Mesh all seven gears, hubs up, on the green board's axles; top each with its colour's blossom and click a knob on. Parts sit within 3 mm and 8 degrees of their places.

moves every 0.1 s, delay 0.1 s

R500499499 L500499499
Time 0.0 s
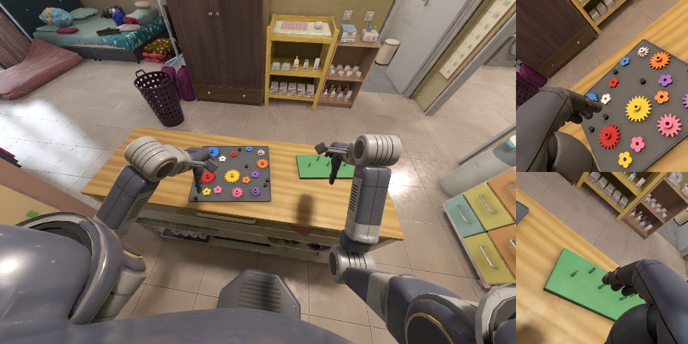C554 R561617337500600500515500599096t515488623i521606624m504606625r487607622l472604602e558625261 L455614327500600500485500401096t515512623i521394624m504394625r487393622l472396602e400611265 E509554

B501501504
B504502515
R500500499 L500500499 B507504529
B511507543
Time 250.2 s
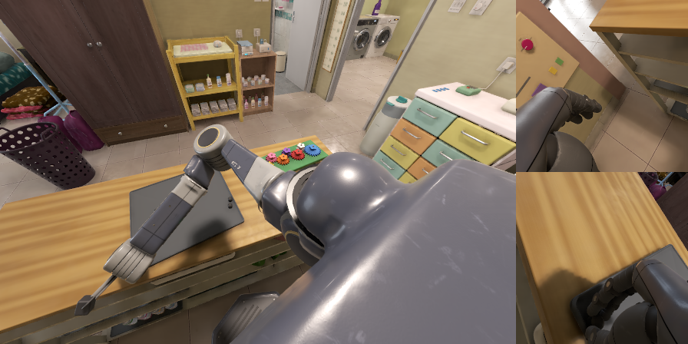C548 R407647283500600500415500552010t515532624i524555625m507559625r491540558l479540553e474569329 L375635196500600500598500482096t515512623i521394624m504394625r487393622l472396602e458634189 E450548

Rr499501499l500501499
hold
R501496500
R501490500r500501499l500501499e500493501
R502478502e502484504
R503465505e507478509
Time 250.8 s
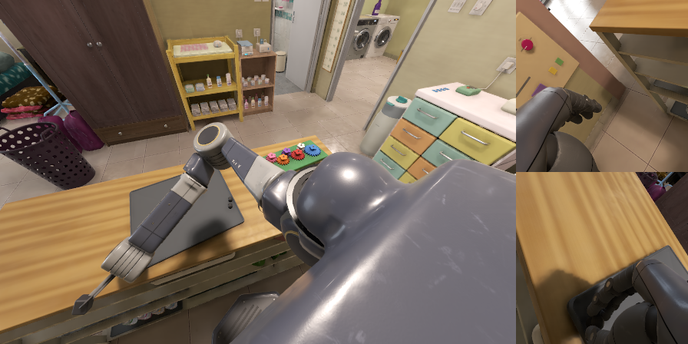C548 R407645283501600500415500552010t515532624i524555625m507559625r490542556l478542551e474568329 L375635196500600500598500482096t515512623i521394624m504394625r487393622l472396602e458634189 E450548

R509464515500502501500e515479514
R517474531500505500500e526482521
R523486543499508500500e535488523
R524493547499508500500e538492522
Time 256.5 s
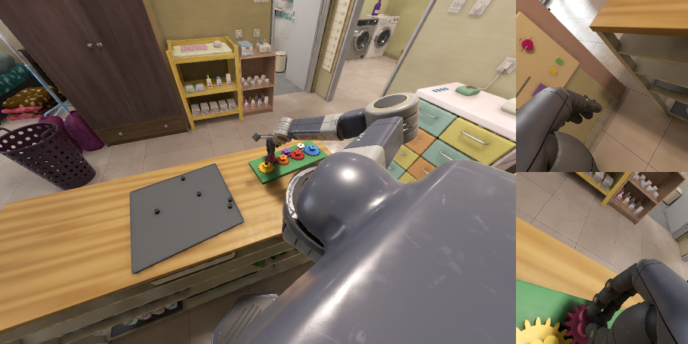C548 R514638402500600501483499599007t516535624i524554625m505559624r490543556l478542551e571550330 L374635196500600500598500482096t515512623i521394624m504394625r487393622l472396602e458634189 E450548

hold
R501503497t501517494i498492497m500490496
R501500497t500506498i499497499m500496499
R501500497t500499500i500501500m500501500
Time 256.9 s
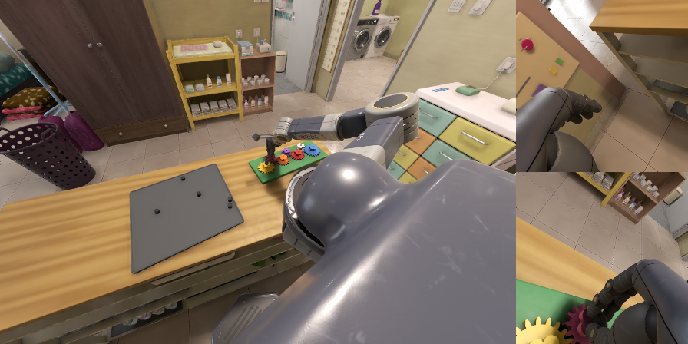C548 R514638402500600501483499599007t516535624i524554625m504559624r490543556l478542551e571550330 L374635196500600499598500482096t515512623i521394624m504394625r487393622l472396602e458634189 E450548

Rt500498500i500502500m500502500
Rt500497500i500503500m500503500
Rt500496500i500503500m500503500
Rt500496500i500508500m501504500r500499502l500499502
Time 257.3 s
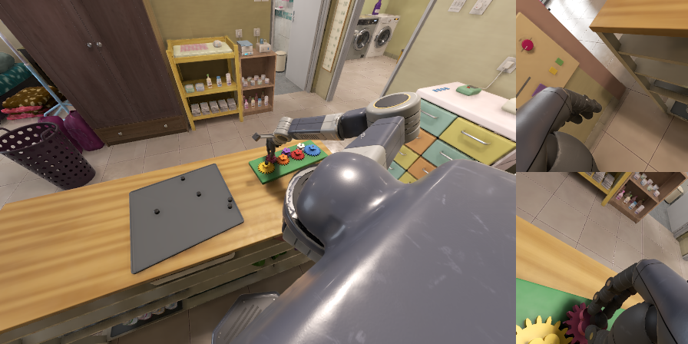C548 R514638401500600500483500599013t516532624i524558625m504563625r490543556l478542551e572550329 L374635196500600499598500482096t515512623i521394624m504394625r487393622l472396602e457634189 E450548

R500497499t499492500i500515499m501510500r500499504l500499503e498495501
R499492499m502509500r500497505l501498506
R494479496500499500500i500506500m501504500r500499506l500499504
R486469491500498500500m501499500l500500503
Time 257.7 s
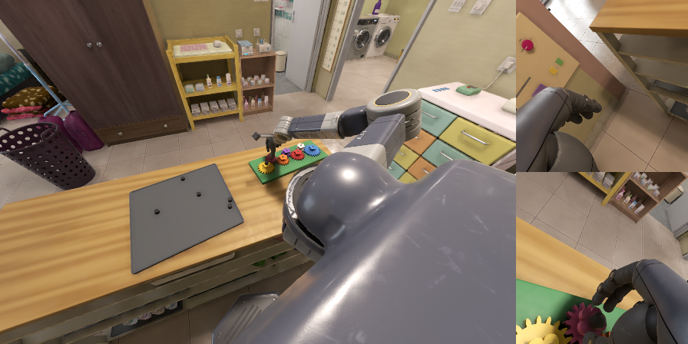C548 R513636400500600500483500599032t515525624i524572625m506572625r490540561l479540555e571548329 L374635196500600499598500482096t515512623i521394624m504394625r487393622l472396602e458634189 E450548

R473475482500496500500r500501503l500500502e494483501
R462488474500494500500r500500502e488490507
R456496472500493500500r500500502e485497511
R455500472500493500500l500500501e484503513
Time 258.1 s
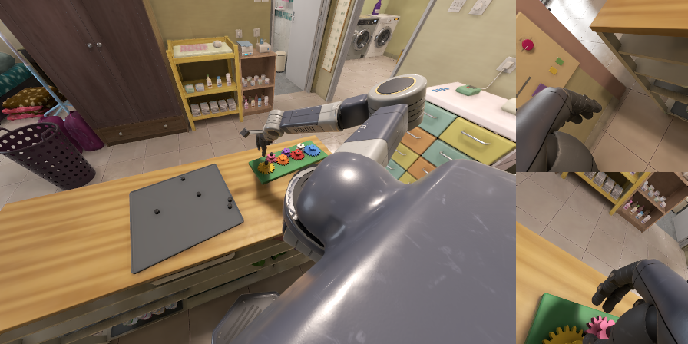C548 R500627392500600500476500597032t515523624i524571625m506571625r490541565l478540558e569542330 L374635196500600499598500482096t515512623i521394624m504394625r487393622l472396602e458634189 E450548

R455501471500492500500e482505514
R456502471500492500500e479505515
R456501471500493501500l501499501e475506516
R455501471500493501500e473507516
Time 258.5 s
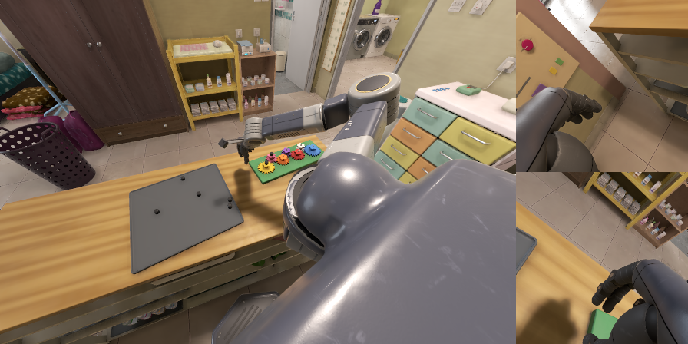C548 R481628380500600500465500594032t515523624i524571625m506571625r490541566l478540559e561543336 L374635196500600499598500482096t515512623i521394624m504394625r487393622l472396602e457634188 E450548

R456501471500493500500e470507516
R456501471500493500500e468507515
R456501471500493500500e465508514
R456501471500492500500e463508512
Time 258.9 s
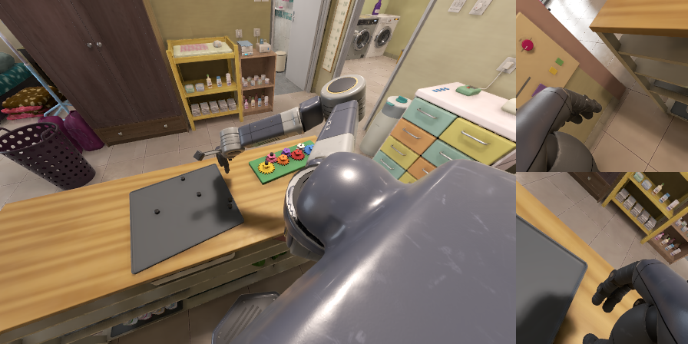C548 R461629368500600500455500589032t515523624i524571625m506571625r490541566l479539559e548546342 L374635196500600499598500482096t515512623i521394624m504394625r487393622l472396602e458634189 E450548

R456501472500493500500e461508510
R456502472500493500500e459508508
R456501471500493500500e457506505
R456501472500493500500e459507503
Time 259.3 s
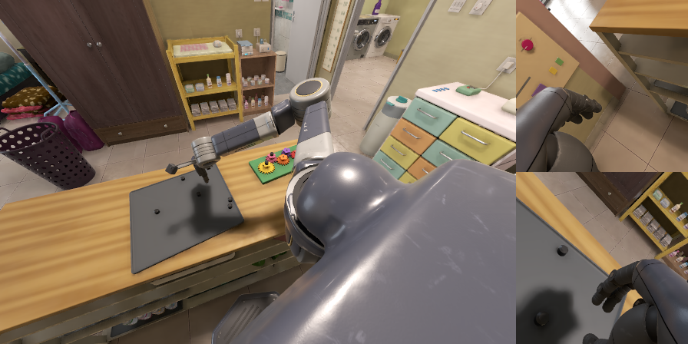C548 R442630356500600500446500584032t515523624i524571625m506571625r490541566l479539559e531550347 L375635196500600499598500482096t515512623i521394624m504394625r487393622l472396602e458634189 E450548

R456501471500493501500e458509500
R456501471500493501500e457507497
R457501472500492500500e457508494
R457501472500492500500e457508491
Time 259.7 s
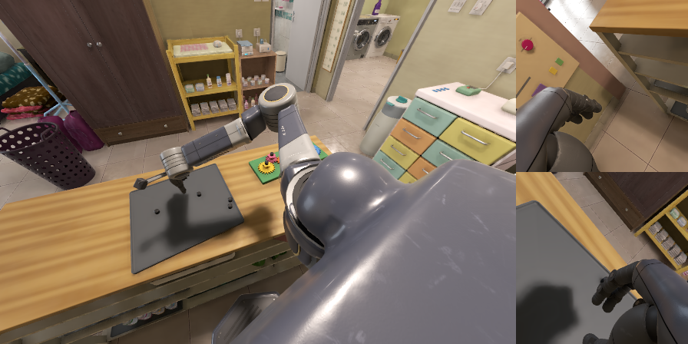C548 R422631343500600500437500578032t515523624i524571625m506571625r490541566l479539559e512552347 L375635196500600499598500482096t515512623i521394624m504394625r487393622l472396602e458634189 E450548

R456502472500493501500e459510489
R458505473500494501500e459510486
R467516477500494500500
R477525484501495501500
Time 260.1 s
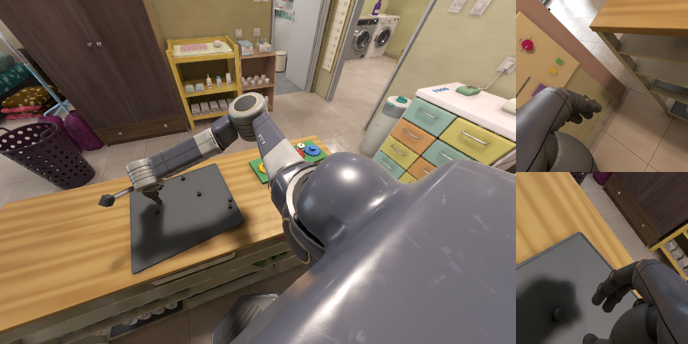C548 R403633332500600500429501571032t515523624i524571625m506571625r490541566l479539559e494556342 L375635196500600499598500482096t515512623i521394624m504394625r487393622l472396602e458634189 E450548

R488524492
R497516498
R502508500
R502502500
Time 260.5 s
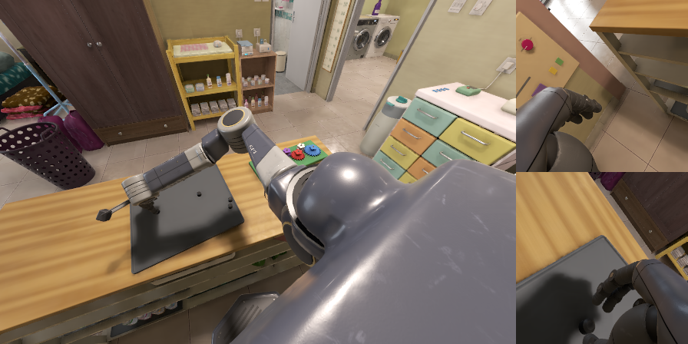C548 R399642329500600500427500568032t515523624i524571625m506571625r490541566l479539559e487563339 L375635195500600500598500482096t515512623i521394624m504394625r487393622l472396602e458634189 E450548

hold
hold
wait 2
R502499501
hold
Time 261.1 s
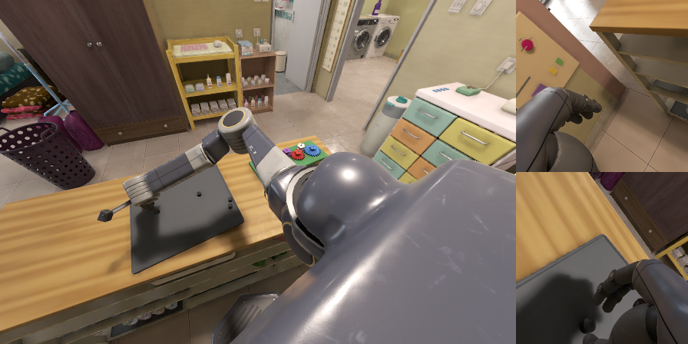C548 R399642329500600500427499568032t515523624i524571625m506571625r490541566l479539559e487564339 L375635196500600500598500482096t515512623i521394624m504394625r487393622l472396602e458634189 E450548

hold
hold
R501505499t500503500i500495500m500496500
R501510499e497503498
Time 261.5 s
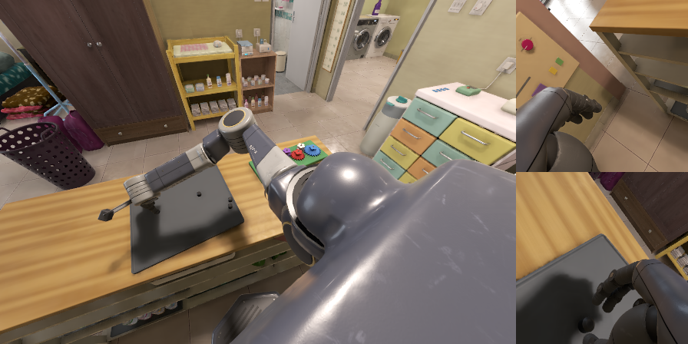C548 R399642329500600500427499568032t515523624i524571625m506570625r490541566l479539559e488564339 L375635196500600500598500482096t515512623i521394624m504394625r487393622l472396602e458634189 E450548

R502512500t500503500i500495500m500496500
R502510500500500500500t500503500i500495500m500496500
R502506500i500495500m500496500
Rt500503500i500495500m500496500
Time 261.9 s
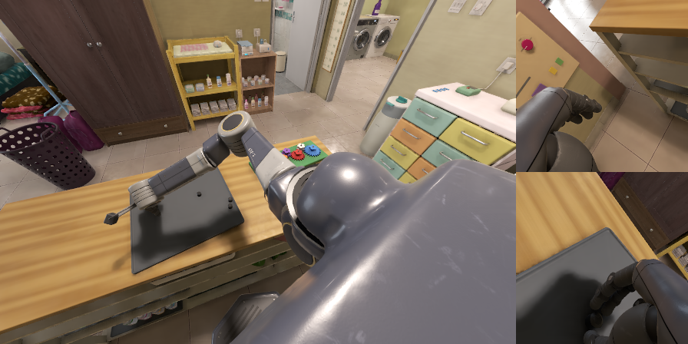C548 R399648329500600500427500568022t515527624i524564625m506565625r490541566l479539559e487566338 L375636196500600500598500482096t515512623i521394624m504394625r487393622l472396602e458634189 E450548

Rt500503500i500495500m500496500
Ri500495500m500496500
Rt499503500i500495500m500496500
Rt499503500i500495500m500496500
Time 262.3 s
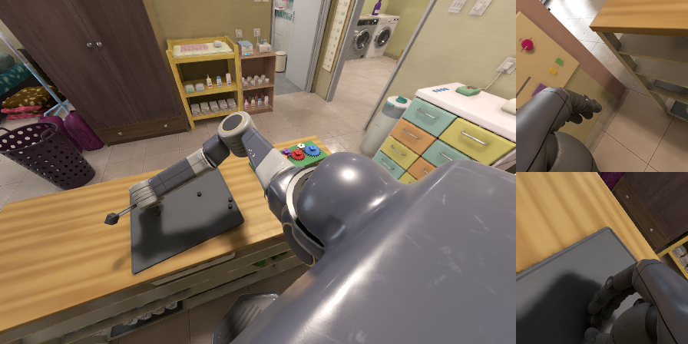C548 R399648329500600500427500568014t516530624i524558626m506560625r490541566l479539559e487566338 L375636196500600500598500482096t515512623i521394624m504394625r487393622l472396602e458634189 E450548

Rt500499500i499494500m500496500
Rt500502499i499498499m500499499
Rt501507498i499498498m500498498r500500498l500500499
Rt501511497r500500497l500500497
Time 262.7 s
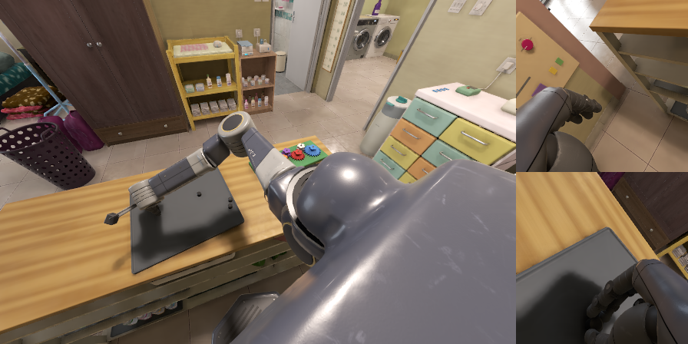C548 R399648329500600500427500568012t515529624i524554626m506558625r490541566l479539559e487566338 L375636196500600500598500482096t515512623i521394624m504394625r487393622l472396602e458634189 E450548

Rt501507499m500499500
Rr500500497l501500497
Rt500504499i499497499m499497499r500500497
R500493500t500505499l500501498
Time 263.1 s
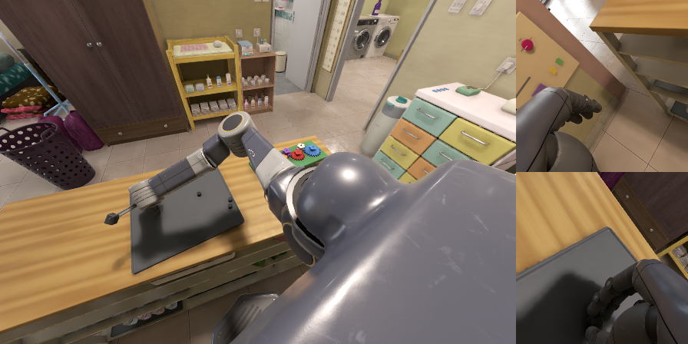C548 R399648329500600500427500568011t515532624i524556625m507559625r491541562l479539556e487566338 L375636196500600500598500482096t515512623i521394624m504394625r487393622l472396602e458634189 E450548

R500484500r499500497l500501498
R501471500t501506499i499496499m500497499r499501498
R504460501l500501498e506476505
R516459507500502500500t501507498r500501498e516473508
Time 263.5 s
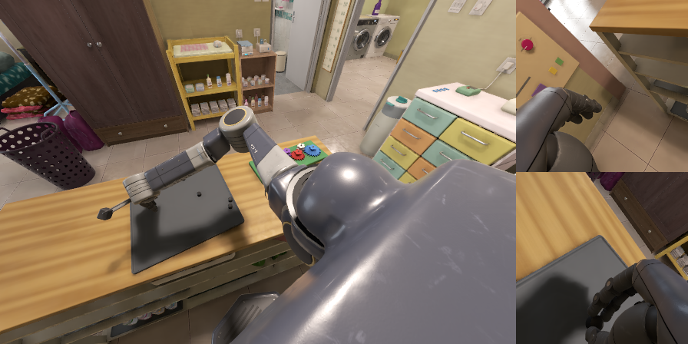C548 R399639329500600500427500568010t515531624i524555625m506558625r490541559l479540554e488563339 L375636196500600500598500482096t515512623i521394624m504394625r487393622l472396602e458634189 E450548

R529466514500505500500i499496499m500497499e526477511
R540481521499506500500t500504499i500498500m500498500r500501498e536485513
R544493523499507500500t499498502i501500501m500499501r500499508l500498507e539490512
R529499515t499499502i501499501m500498501
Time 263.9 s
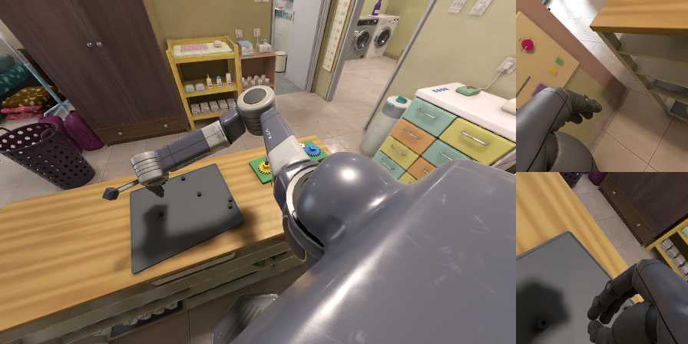C548 R412627336499600500432500573000t516539622i523551624m506555624r490542557l478541553e499553344 L375635196500600500598500482096t515512623i521394624m504394625r487393622l472396602e458634189 E450548

R510500505t499500502m500497501
Rt500504500m500496500
R500499499t500505500
R501499499t500501501i501504502m500497499
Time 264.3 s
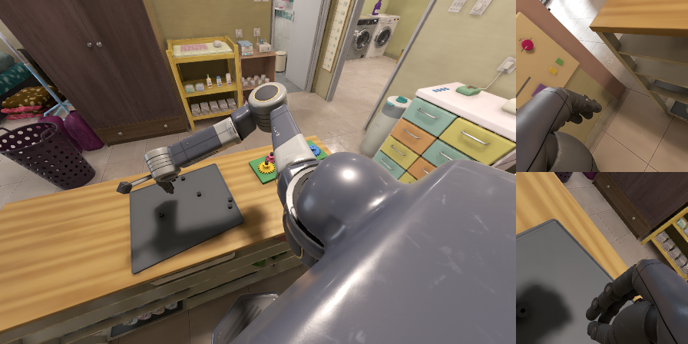C548 R417627339500600500434500575000t515539624i524550625m506552625r490540566l478539559e506552346 L375635196500600499598500482096t515512623i521394624m504394625r487393622l472396602e458634189 E450548

Rt499487503i502518504m499491490
Rt499467502i497538502m499487471
Rt500455499i493543499m501492457
Rt501465497i493533496m501500465
